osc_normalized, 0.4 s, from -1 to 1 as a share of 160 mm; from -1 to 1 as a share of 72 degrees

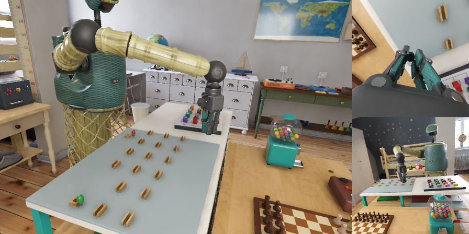R 923 -51 111, 1 0 -100, -93 37 -1, 16. Base. Camera 1306 -755 441, -59 73 -34, 77 64 5

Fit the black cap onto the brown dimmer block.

[-0.345, 0.432, 0.089, 0.000, 0.000, 0.000, 1.00, 0.000, 0.000, 0.000]
